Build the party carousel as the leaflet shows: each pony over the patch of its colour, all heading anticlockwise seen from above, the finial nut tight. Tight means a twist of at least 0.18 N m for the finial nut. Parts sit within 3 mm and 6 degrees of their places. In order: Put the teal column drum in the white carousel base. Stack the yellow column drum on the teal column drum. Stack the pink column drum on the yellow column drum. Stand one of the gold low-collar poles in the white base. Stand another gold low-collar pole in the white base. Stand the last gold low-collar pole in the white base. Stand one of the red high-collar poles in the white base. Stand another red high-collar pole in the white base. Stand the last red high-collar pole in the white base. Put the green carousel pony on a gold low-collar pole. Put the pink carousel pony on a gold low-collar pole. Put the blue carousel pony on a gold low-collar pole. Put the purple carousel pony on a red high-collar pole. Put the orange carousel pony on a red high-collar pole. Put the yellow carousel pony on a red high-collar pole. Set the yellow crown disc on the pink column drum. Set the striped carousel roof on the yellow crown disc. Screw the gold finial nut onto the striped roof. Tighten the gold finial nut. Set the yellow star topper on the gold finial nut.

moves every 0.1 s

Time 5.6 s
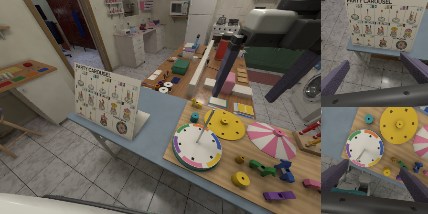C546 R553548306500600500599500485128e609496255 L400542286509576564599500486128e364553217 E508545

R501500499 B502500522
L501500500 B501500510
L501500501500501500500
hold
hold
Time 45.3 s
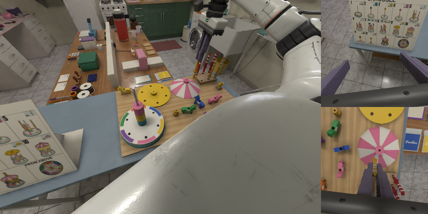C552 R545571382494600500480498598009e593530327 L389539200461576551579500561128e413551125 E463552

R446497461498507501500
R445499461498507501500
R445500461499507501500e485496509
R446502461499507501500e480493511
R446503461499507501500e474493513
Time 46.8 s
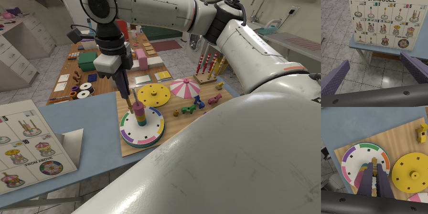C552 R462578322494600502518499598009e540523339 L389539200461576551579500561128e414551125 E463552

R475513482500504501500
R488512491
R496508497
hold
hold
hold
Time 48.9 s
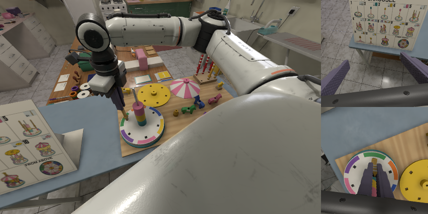C552 R457590319493600501520500598009e533529339 L389539200461576551579500561128e414551125 E463552

hold
hold
R500500500500500500517
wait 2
R500500500
hold
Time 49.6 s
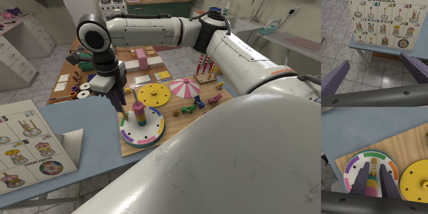C552 R457590319493600501520501598026e533529339 L389539200461576551579500561128e414551125 E463552

hold
hold
hold
hold
hold
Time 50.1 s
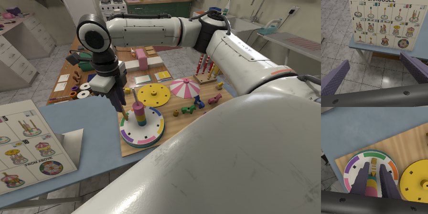C552 R457590319493600501520501598026e533529339 L389539200461576551579500561128e414551125 E463552

hold
hold
hold
hold
hold
R500490500e499491499
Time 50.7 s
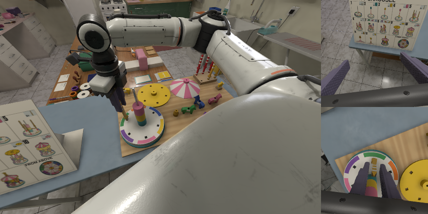C552 R457590319493600501520501598026e533529339 L389539200461576551579500561128e413551125 E463552

R501477500
R503459501500501500500
R506446503500502500500
R514439507500503500500
R524440510500505500503e520470496
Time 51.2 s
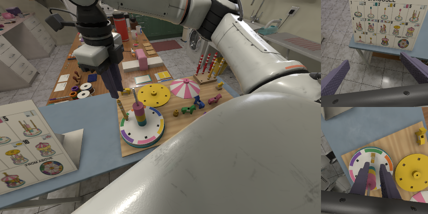C552 R460567320493600501523501597026e535519337 L389540200461576551579500561128e414551125 E463552

R538449516501508501500e537468495
R549461521501510501500e550477496
R557478524500512501500e560488495
R561492526500513502503e564501493
R563503528501514502500e562515492
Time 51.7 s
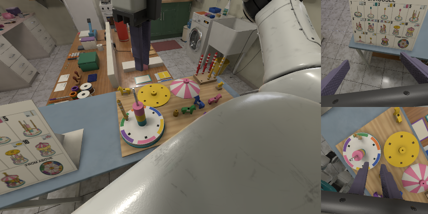C552 R487549331490599504541501591029e563509335 L389540200461576551580500561128e414551125 E463552

R563510529501514501500e559522489
R561512531501514501500e554523485
R560512533501514501500e549525482
R559512535501513501500e542523480
R558512537502513500500
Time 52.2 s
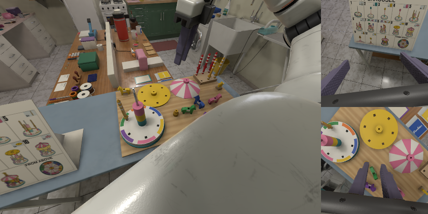C552 R520555349487599508563502578029e593522326 L389539200461576551580500561128e414551125 E463552

R556512540502514500500
R554512543502514501500
R553512545503514501500
R552512547503514500500
R549512549503514500500
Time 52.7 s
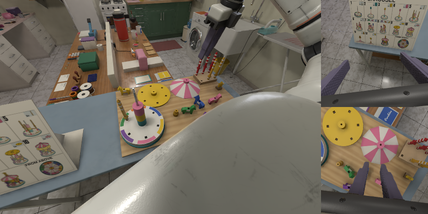C552 R549561372488598514581501559029e605531317 L389539200461576551580500561128e414551125 E463552

R548512550503514500500
R547513549503513500500
R546514548503513500500
R542517545503512500500
R537520540503510499500
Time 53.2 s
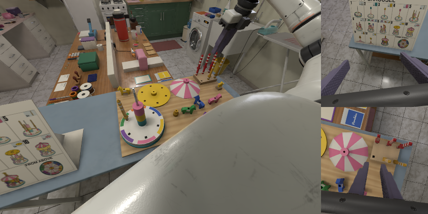C552 R574569397490597520592502538029e604532318 L389540200461576551580500561128e414551125 E463552

R525520527503507499500
R512517514502504499500
R504510506
hold
hold
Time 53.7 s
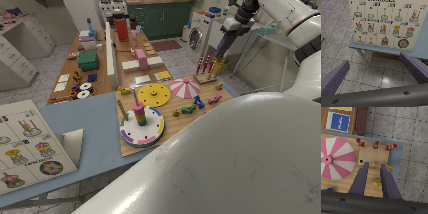C552 R581576404492597522595500532029e603532319 L389540200461576551579500561128e414551125 E463552

hold
R499505500
R498510500
R498519500
R499527500
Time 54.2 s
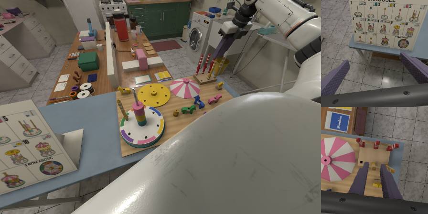C552 R580580404493597523595500532029e604533318 L389540200461576551579500561128e414551125 E463552

R500530500
R501527500
R500519500
R500512499
R500505500
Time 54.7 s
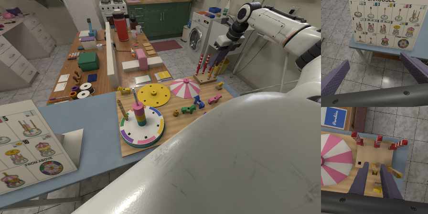C552 R581592404493597523595500532029e605534317 L389540200461576551580500561128e414551125 E463552

hold
R500500500
R500500500500500500471
R500500500
hold
hold
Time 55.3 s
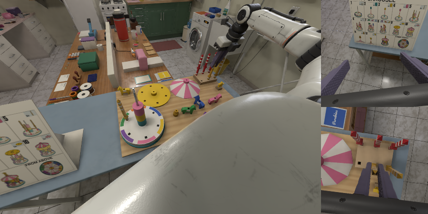C552 R581593404493597523595500531009e605534317 L389540200461576551579500561128e414551125 E463552

hold
hold
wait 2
R500490500
R499480499
R496473495
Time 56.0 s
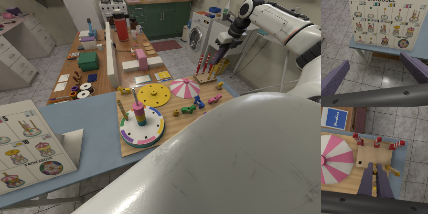C552 R580587404493597523595500532009e605534317 L389539200461576551579500561128e414551125 E463552

R489472489
R477475476
R465480462
R457486453
R454491450
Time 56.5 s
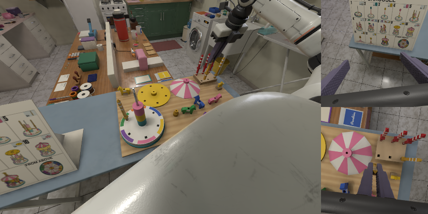C552 R564576386493597524595499531009e609534312 L389540200461576551579500561128e414551125 E463552

R453495449
R453497449
R453498449
R452499449
R452500449
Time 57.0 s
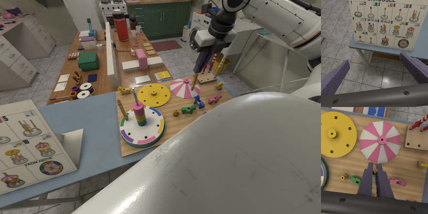C552 R539574359493597524595499531009e609534313 L389540200461576551579500561128e414551125 E463552

R452501449
R452502449e475491524
R453502449e467487528
R453501450e461483530
R454502450e451484531
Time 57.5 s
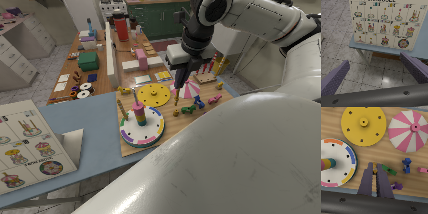C552 R514574332493597524595499531009e593528326 L389539200461576551579500561128e414551125 E463552

R454503451e442483530
R455504452e435482525
R456505452
R457506453
R460508456
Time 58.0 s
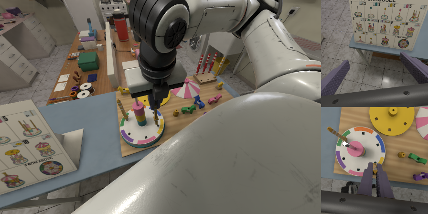C552 R491577307493597524595499531009e557519338 L389539200461576551579500561128e414551125 E463552

R464511461
R475513473
R487512486
R496508495
hold
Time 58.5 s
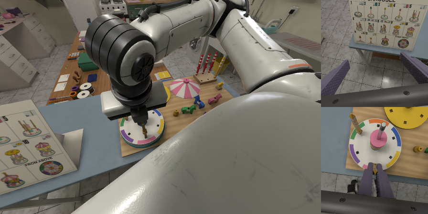C552 R482582297492597523595500531009e537518338 L389539200461576551579500561128e413551125 E463552

hold
hold
hold
R499501499
R499503499
R499505500
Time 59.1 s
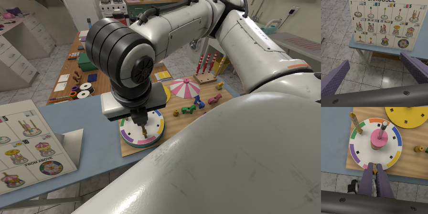C552 R482583297492597523595500531009e537518338 L389539200461576551579500561128e414551125 E463552

R500506500
R500505500
R500505500
R500506500
R500506500
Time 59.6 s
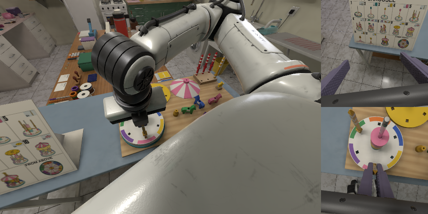C552 R482586297492597523595500532009e536520338 L389539200461576551579500561128e414551125 E463552

R500506500
R500506500
R500505500
R500505500
R500506500
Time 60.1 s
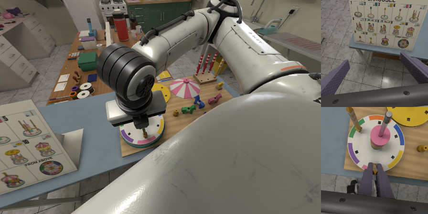C552 R482589297492597523595500532009e536522338 L389539200461576551579500561128e414551125 E463552

hold
hold
R500500500
hold
R500500500500500500517
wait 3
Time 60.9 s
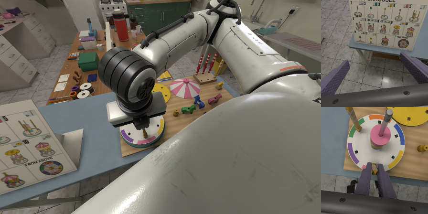C552 R482590297492597523595500532025e536522338 L389539200461576551579500561128e414551125 E463552

hold
hold
hold
hold
hold
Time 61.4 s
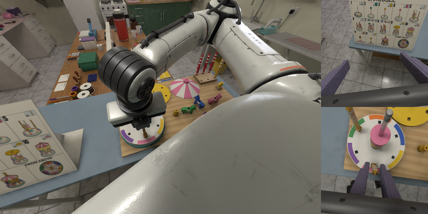C552 R482590297492597523595500532026e536522338 L389539200461576551579500561128e414551125 E463552

hold
hold
R500491500e502491499
R500479500
R501462502
R504449506
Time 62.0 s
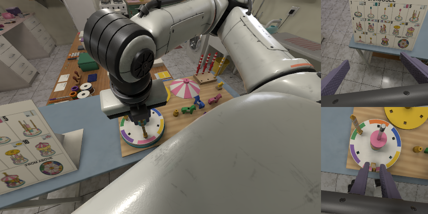C552 R482578298492597523595500532026e538517337 L389540200461576551579500561128e414551125 E463552

R509441513e525467492
R514441520500500499503e536465490
R521448530e547473489
R527460540e554486490
R533475549e556502492
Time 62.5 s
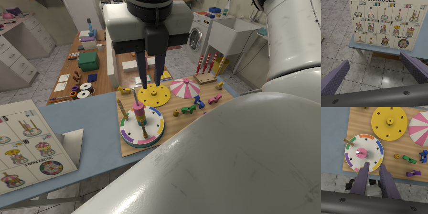C552 R493551314492597522595500532029e559503333 L389539200461576551580500561128e414551125 E463552

R536488553500500500503e552518495
R538499554e547526495
R538506555e543528493
R539510554e539527490
R541511553
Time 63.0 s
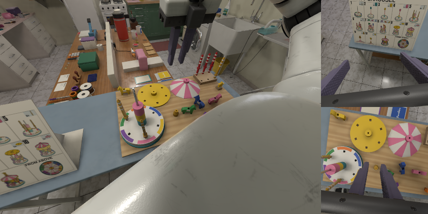C552 R513551342492597521595501532029e585515329 L389539200461576551580500561128e414551125 E463552

R543512551
R544512550
R546512549
R547511547
R549511545
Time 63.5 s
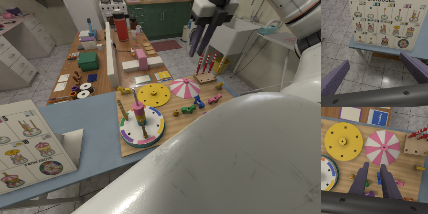C552 R538557368492597521595501532029e600527321 L389539200461576551580500561128e414551125 E463552

R551511544502501499500
R552512543
R553512541
R554511539
R554512538
